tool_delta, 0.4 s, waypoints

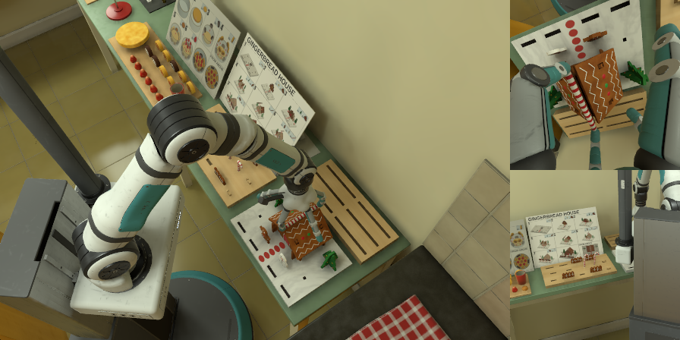R 53 1199 557, 0 100 0, 63 0 77, 121, tips 0 -70 147, 110 -36 131, 38 53 147, -41 57 146, -106 -35 135. Base. Camera 1370, -5 86 50, 100 6 0

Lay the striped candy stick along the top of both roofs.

R502499500500500500498t500502500i499500501m500500500r501498500l496499496 B500500500
